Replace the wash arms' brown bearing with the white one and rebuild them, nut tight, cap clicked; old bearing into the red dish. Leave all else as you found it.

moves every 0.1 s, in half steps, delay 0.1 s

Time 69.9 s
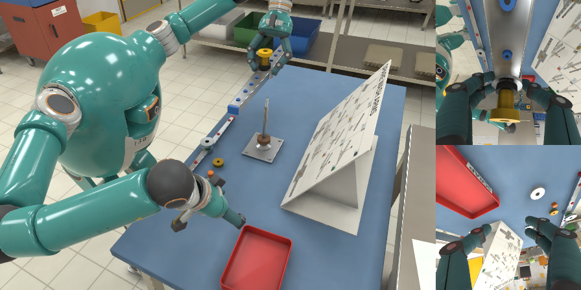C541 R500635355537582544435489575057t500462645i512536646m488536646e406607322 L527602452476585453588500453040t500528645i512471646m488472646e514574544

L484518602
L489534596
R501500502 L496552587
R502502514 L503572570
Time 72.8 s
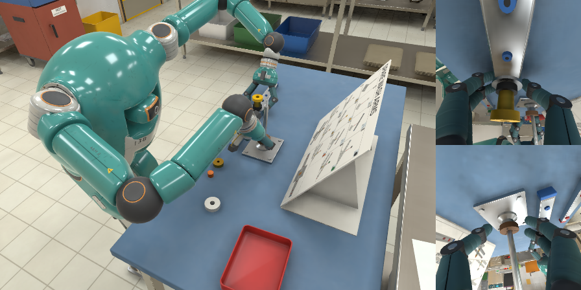C541 R525653432530582549425489565054t500464645i512536647m488536647e457622352 L529661486475585453588500453040t500528645i512471646m488472646e500587568

R521506525
R517502520
R511504513
R506500506
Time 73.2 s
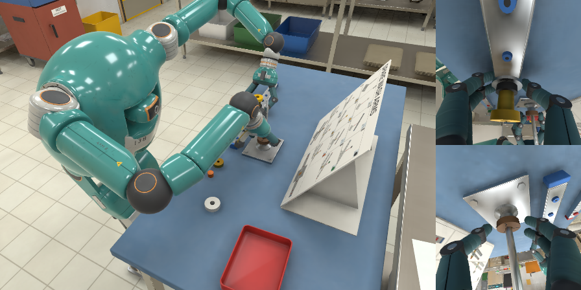C541 R529654437530582549425489565055t500463645i512535646m488535646e460622356 L529661486475585453588500453040t500528645i512471646m488472646e500587568

hold
hold
hold
Rt500508500i500492500m500492500
Rt500512500i500488500m500488500
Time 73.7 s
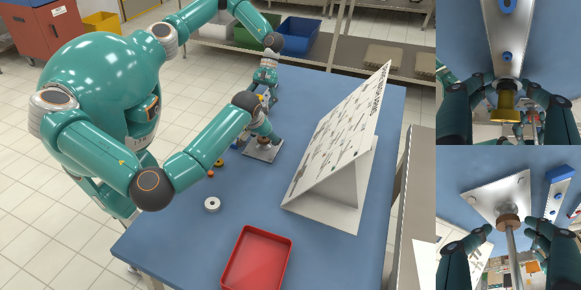C541 R529654437530582549425489565048t500467645i512532646m488532646e460622356 L529661486475585453588500453040t500528645i512471646m488472646e500587568

Rt500512500i500488500m500488500
Rt500502500i500499500m500499500
Rt500504499i500497499m500499499
Rt500507498i500494498m500497499
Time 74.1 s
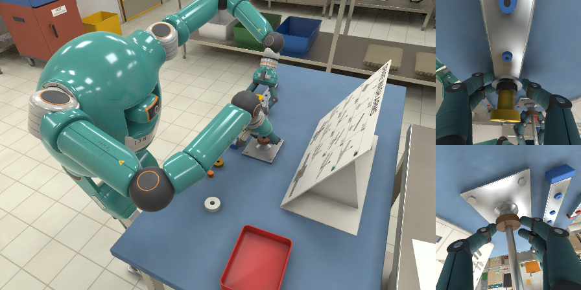C541 R529654437530582549425489565036t500473645i512527646m488525646e460622356 L529661486475585453588500453040t500528645i512471646m488472646e500587568

hold
Rt500507498i500492498m500495499
R501496502
R499488503
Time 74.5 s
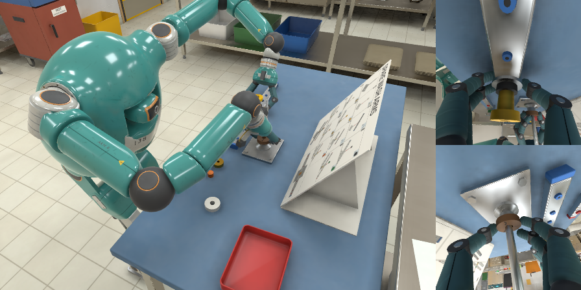C541 R529653437530582549425489565032t500474645i512527646m488520645e460621356 L529661486475585453588500453040t500528645i512471646m488472646e500587568

R498472501
R498452501
R500436500
R501426502
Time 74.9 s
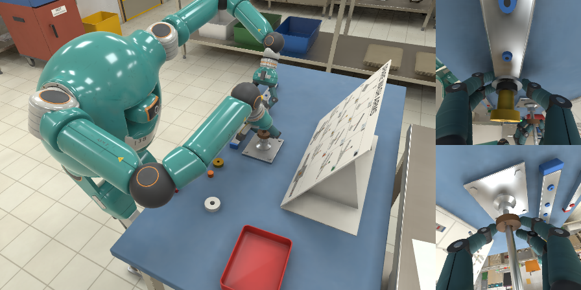C541 R529643437530582549425489565032t500474645i512526646m488520645e462617357 L529661486475585453588500453040t500528645i512471646m488472646e500587568

R498422501
R498418501
R498420501
R499420503
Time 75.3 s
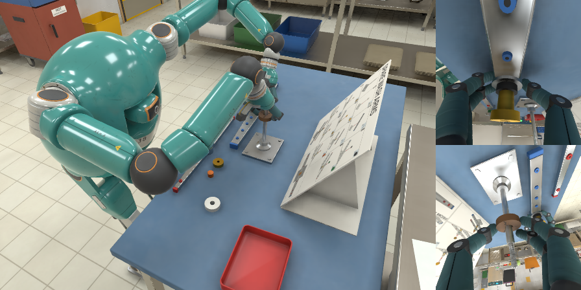C541 R529626437530582549425489565032t500474645i512526646m488520645e464607358 L529661486475585453588500453040t500528645i512471646m488472646e500587568

R499420503
R501418502e506446513
R499424498e504448511
R499430496e501456510
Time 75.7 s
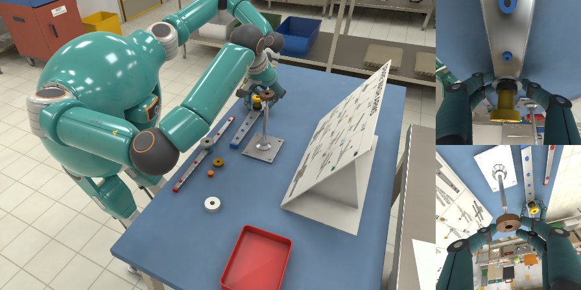C541 R529609437530582549425489565032t500474645i512526646m488520645e465596361 L529661486475585453588500453040t500528645i512471646m488472646e500587568

R497448484500502500500
R495476464500508500500
R492502442500514500500
R488524424500518500500
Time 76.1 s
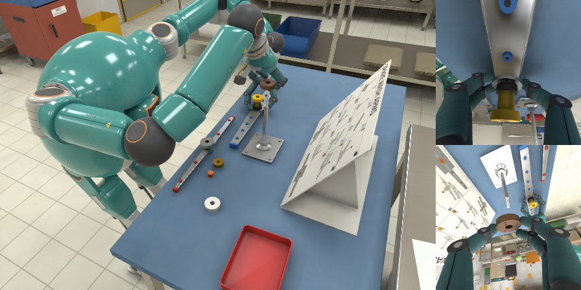C541 R528605428533582546430489570032t500474645i512526646m488520645e462593357 L529661486475585453588500453040t500528645i512471646m488472646e500587568

R487538412500520500500
R485542406500520500500
R485542406500520500500e443524438
R485542406500522500500
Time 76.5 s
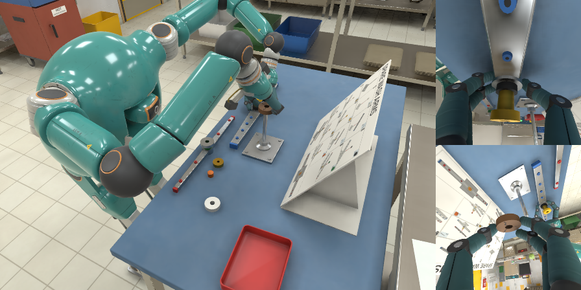C541 R525614408541582541441489580032t500474645i512526646m488520645e451600344 L529661486475585453588500453040t500528645i512471646m488472646e500587568

R485542406500522500500
R484542404500522500500
R486542404498522501500
R486542404498522501500
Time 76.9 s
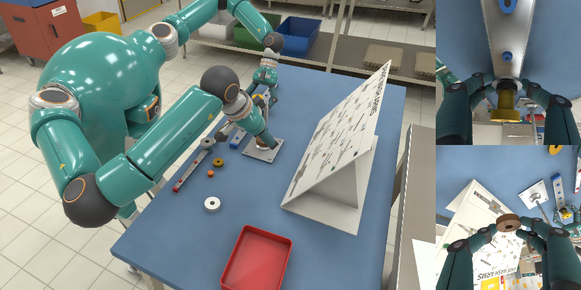C541 R522623387547582533456490589032t500474645i512526646m488520645e438605333 L529661486475585453588500453040t500528645i512471646m488472646e500587568

R485542406500520500500
R485542406500520500500
R484542404500522500500e440506475
R484542404500522500500
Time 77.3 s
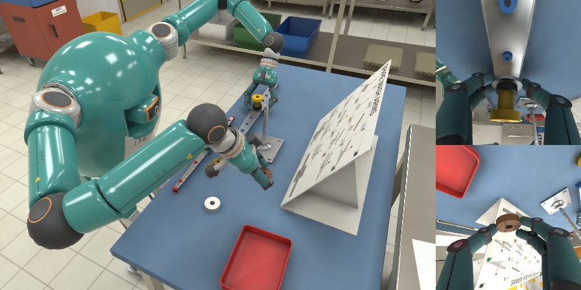C541 R519632366551582526470489595032t500474645i512526646m488520645e424608327 L529661486475585453588500453040t500528645i512471646m488472646e500587568

R485542406500522500500
R487542406498522501500
R487540412498522501500
R487536420500522500500
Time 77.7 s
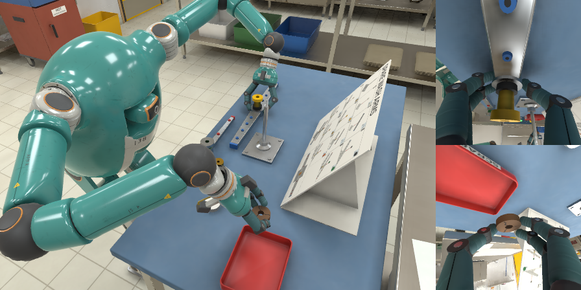C541 R517641347555582517486489598032t500474645i512526646m488520645e414610324 L529661486475585453588500453040t500528645i512471646m488472646e500587568

R490536436500518500500
R492544450500510500500
R494546468500504500500
R497540484
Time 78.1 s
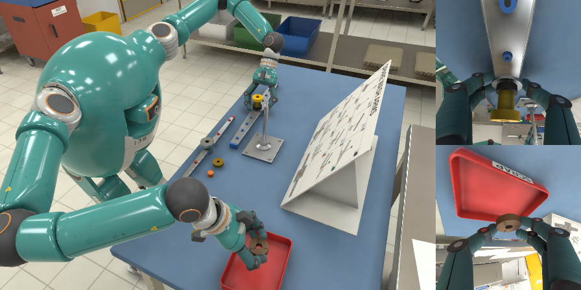C541 R515650337556582513493489599032t500474645i512526646m488520645e409613323 L529661486475585453588500453040t500528645i512471646m488472646e500587568

R500526494
R500512500
hold
hold
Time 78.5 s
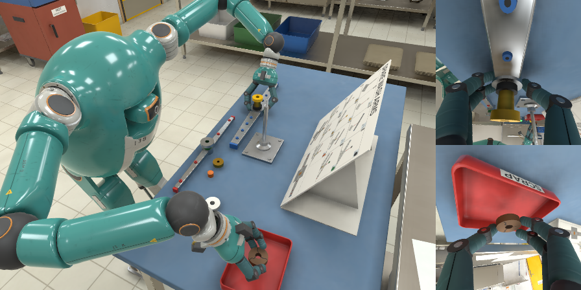C541 R515653337556582513493489599032t500474645i512526646m488520645e409614323 L529661486475585453588500453040t500528645i512471646m488472646e500587568

R500500500
R500504500
R500508500
R498510501
R500512500
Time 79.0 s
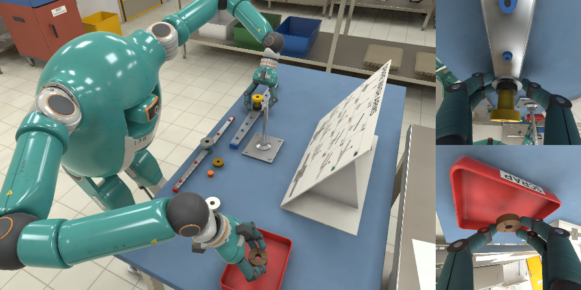C541 R515654337556582513493489599032t500474645i512526646m488520645e408615323 L529661486475585453588500453040t500528645i512471646m488472646e500587568

R500512500e497498499
R500512500 Le501494496
R498510501
R499510498
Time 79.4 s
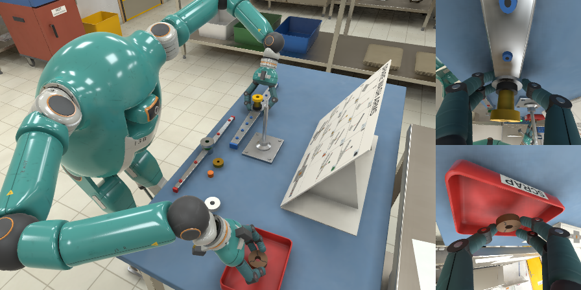C541 R515656337556582513493489599032t500474645i512526646m488520645e408615323 L529661486475585453588500453040t500528645i512471646m488472646e500586567

R500512500
R500512500
R498512501
R500510500
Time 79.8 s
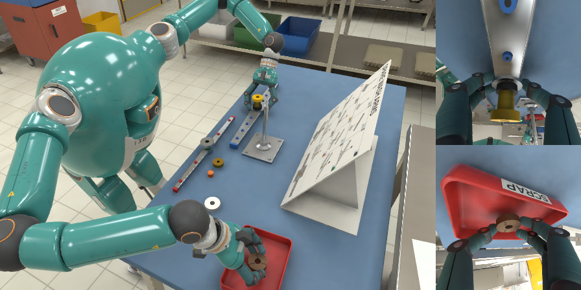C541 R515659337556582513493489599032t500474645i512526646m488520645e408616323 L529661486475585453588500453040t500529645i512471646m488472646e500586567

R500510500
R500512500
R500512500
R500512500
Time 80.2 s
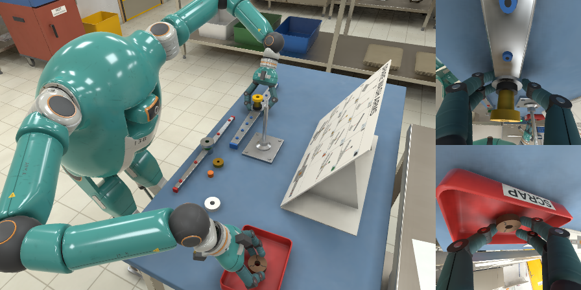C541 R515661337556582513493489599032t500474645i512526646m488520645e408617323 L529661486475585453588500453040t500529645i512471646m488472646e500586567

R500500500
hold
R500500500
hold
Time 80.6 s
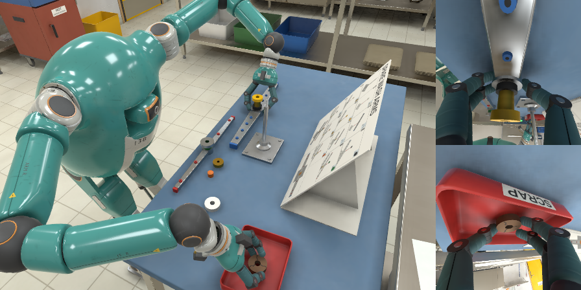C541 R515661337556582513493489599032t500474645i512527646m488520645e408617323 L529661486475585453588500453040t500528645i512471646m488472646e500586567

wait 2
Rt500504499i500495499
Rt500501500i500499500
Rt500499500i500501500m500501500
Rt500497500i500502500m500503500
Rt500496500i500503500m500504500
R500498500t500494500i500505500m500508501
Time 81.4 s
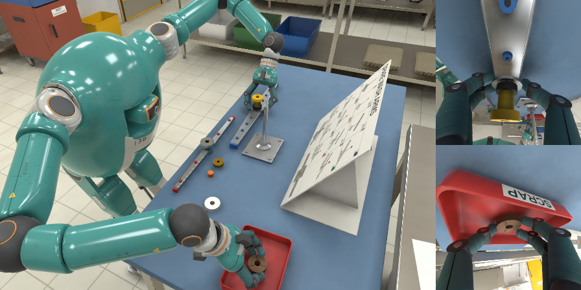C541 R515661337556582513493489599035t500473645i512529646m488521645e408617323 L529661486475585453588500453040t500528645i512471646m488472646e500586567

R500488500500498500500t500490500i500507500m500512501
R500476500t500491500m500511501
R500456500t500495500m500508501
R499438503
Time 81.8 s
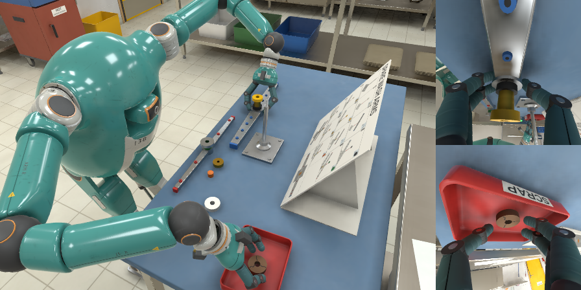C541 R515656337556582514492489599055t500463645i512535646m488534646e408615323 L529661486475585453588500453040t500528645i512471646m488472646e500586567

R493434513500498500500
R483444526500494500500m500501500
R471468547500484500500 Li500526491m500525491
R460488565500476500500
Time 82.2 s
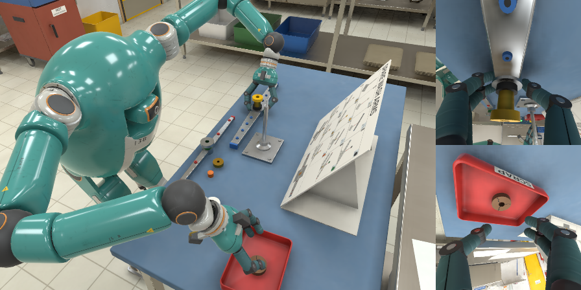C541 R513645341555582515488489599056t500463645i512536646m488535647e407610322 L529661486475585453588500453040t500528645i512471646m488472646e500586567

R452504580500470500500
R448508588500468500500
R445508591501468502500e476490497
R447508590503468501500
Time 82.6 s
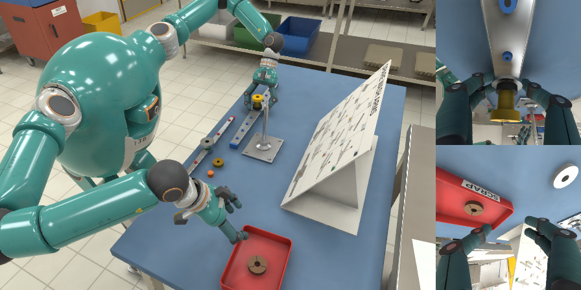C541 R502646359551582527467490594056t500463645i512536646m488536647e401608322 L529661486475585453588500453040t500529645i512471646m488472646e500586567

R451508583502468499500
R456512573500472500500
R468520556501480502500
R477530539501486502500
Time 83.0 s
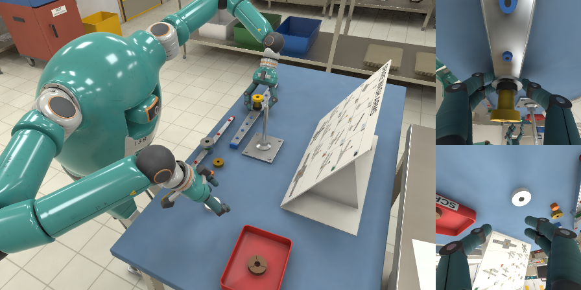C541 R491649377543582537447490584056t500463645i512536646m488536647e399609322 L529661486475585453588500453040t500529645i512471646m488472646e500586567

R486536521
R495534510
R499522503
hold
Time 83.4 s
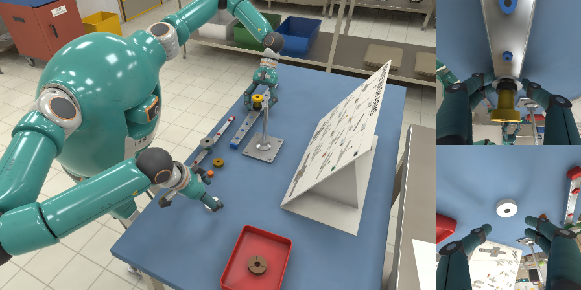C541 R489655380542582539445489583056t500463645i512536646m488536647e399612322 L529661486475585453588500453040t500529645i512471646m488472646e500586567

hold
hold
R500502500
R501506502
R501510502
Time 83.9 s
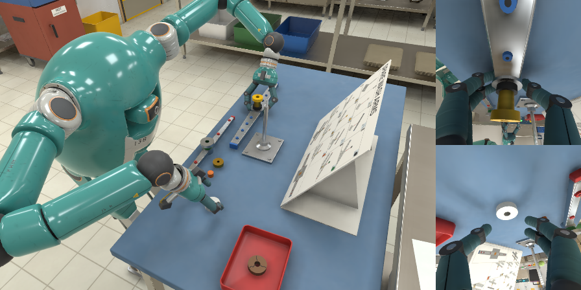C541 R489656381542582539445489583056t500463645i512536646m488536647e399613322 L529661486475585453588500453040t500529645i512471646m488472646e500586567

R500512500
R500512500
R501512502
R501512502
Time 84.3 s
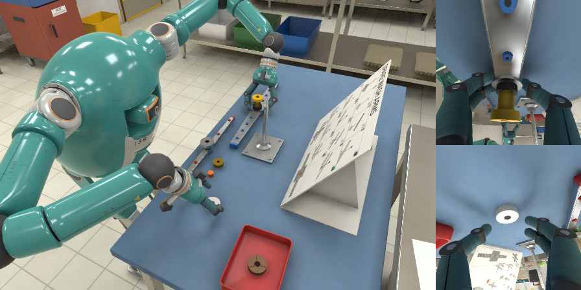C541 R489658381542582539445489583056t500463645i512536646m488536647e399614322 L529661486475585453588500453040t500529645i512471646m488472646e500586567

R500512500502498499500
R500512500
R500512500500500500500
R500512500
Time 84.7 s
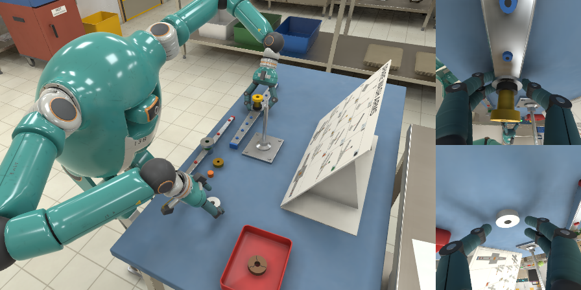C541 R489661381542582540444489582056t500463645i512536646m488536647e399615322 L529661486475585453588500453040t500529645i512471646m488472646e500586567

R500512500
R500510500
R500500500
hold
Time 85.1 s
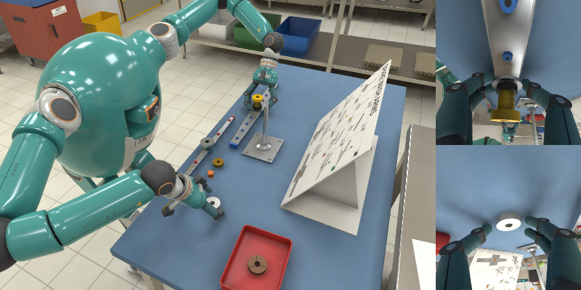C541 R489662381542582539444489582056t500463645i512536646m488536647e399616322 L529661486475585453588500453040t500529645i512471646m488472646e500586567

Rt500500501
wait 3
Rt500504500i500496500m500496500
Rt500512500i500488500m500488500
Rt500512500m500488500
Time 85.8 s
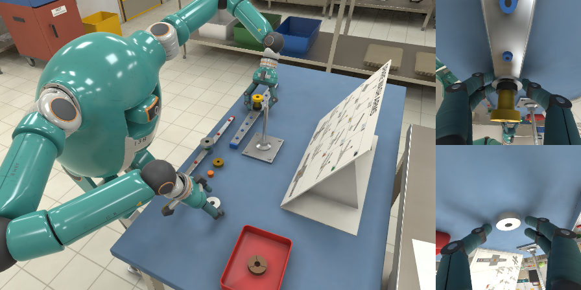C541 R489662381542582539444489582048t500467646i512532646m488532647e399616322 L529661486475585453588500453040t500529645i512471646m488472646e500586567

Rt500512500i500489500m500489500
Rt500504499i500498500m500497500
Rt500505498i500497499m500498499
Ri500496499
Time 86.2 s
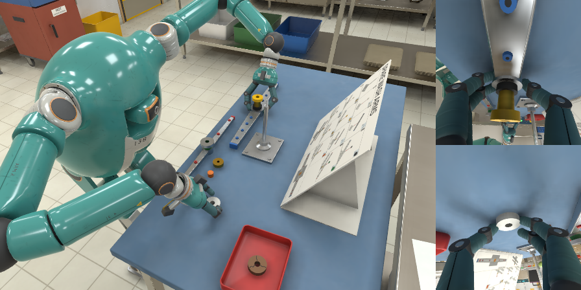C541 R489662381542582539444489582033t500475646i512526647m488523646e399616322 L529661486475585453588500453040t500529645i512471646m488472646e500586567

Rt500505499i500494499m500497499
R500498500t500503500m500499500
R500492500
R500482500
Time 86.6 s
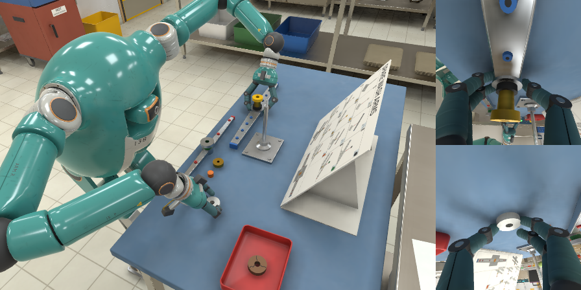C541 R489661381542582540444489582032t500475646i512526647m488521646e399616322 L529661486475585453588500453040t500529645i512471646m488472646e500586567

R500462500
R502444506
R512428519500496500500
R523422533500492500500
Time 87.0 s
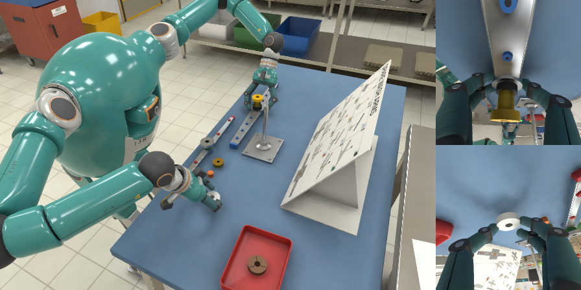C541 R490652382542582539444489582032t500475646i512526647m488521646e402612322 L529661486475585453588500453040t500529645i512471646m488472646e500586567

R536422547500490500500
R542424558500488500500
R545426561502486499500
R545428561502488499500
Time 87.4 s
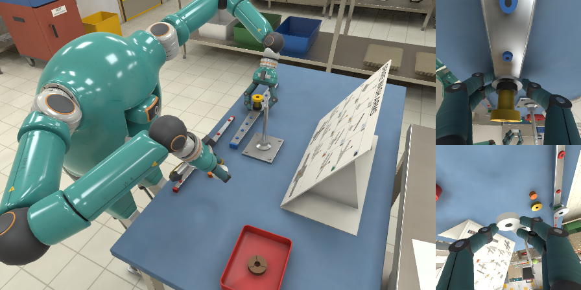C541 R497635392538582543437489577032t500475646i512526647m488521646e420610325 L529661486475585453588500453040t500529645i512471646m488472646e500586567

R545426563500488500500e591470534
R545426563500486500500e589462541
R545430563500486500500
R545438563500486500500
